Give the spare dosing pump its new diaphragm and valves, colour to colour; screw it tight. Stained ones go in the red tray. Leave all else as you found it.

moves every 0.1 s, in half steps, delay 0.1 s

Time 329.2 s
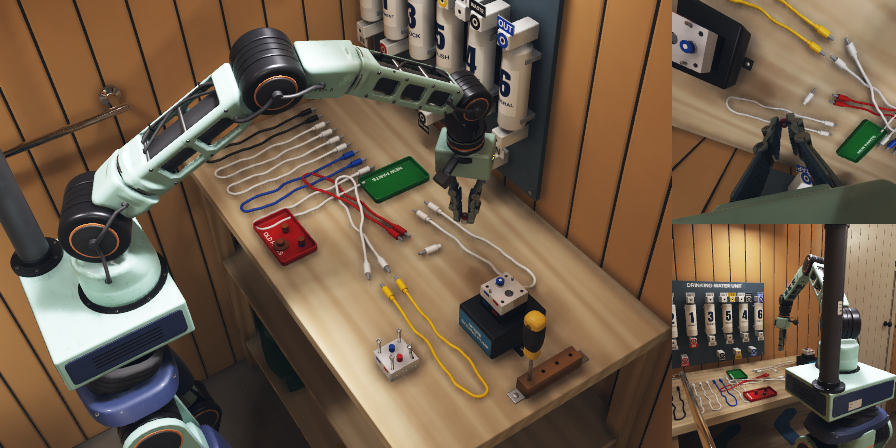C545 R536761515503600509404500527013e462652479

R534474389498466501500
R534476389500468500500
R535478391500468500500
R534482393500468500500
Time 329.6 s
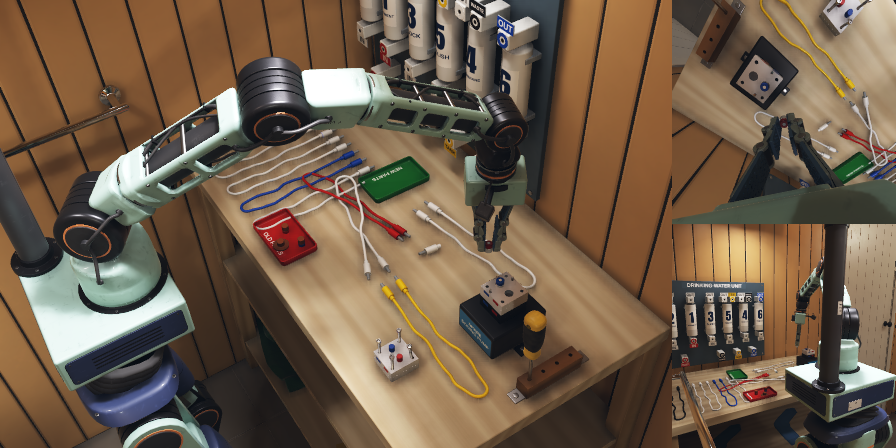C545 R545755490500600509400500502013e464654464

R529496413500474500500
R520508437500480500500
R510508467
R502502490
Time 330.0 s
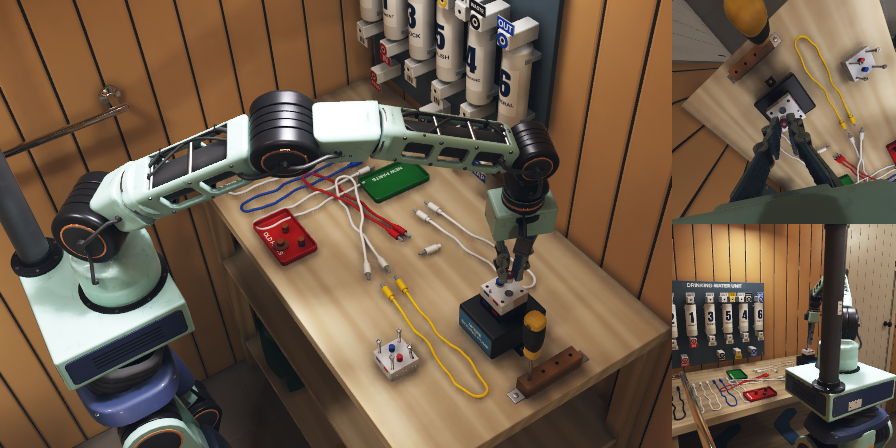C545 R550755473498600510401499484013e467661455

hold
hold
R501524502499500498500
R503544501
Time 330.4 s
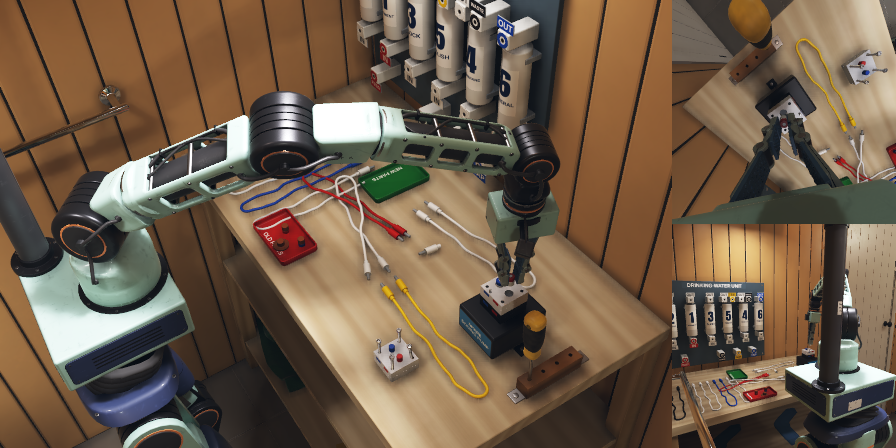C545 R550757473499600509401500484013e468661455

R503540501
R500520500
hold
hold
